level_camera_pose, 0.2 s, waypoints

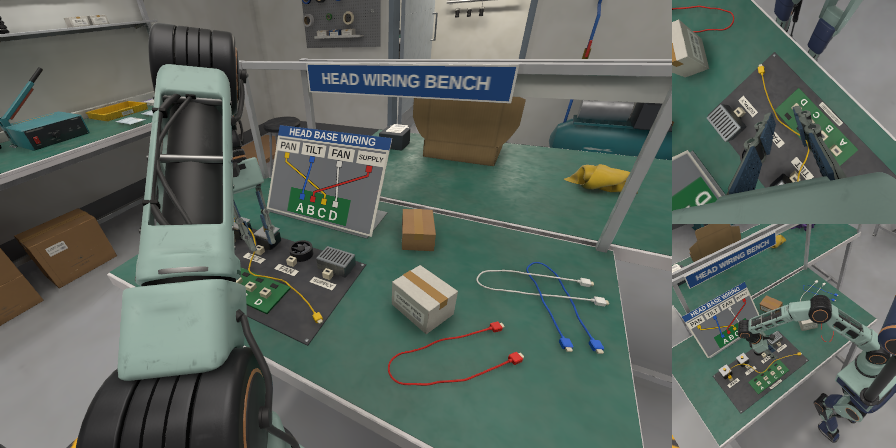R -214 448 620, 22 91 -36, -85 0 -52, 34. Base. Camera 1408, -4 56 83, 100 8 0
R446612405522591464415500448034 B500500500

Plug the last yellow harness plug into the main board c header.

R454612400538582457425500434035
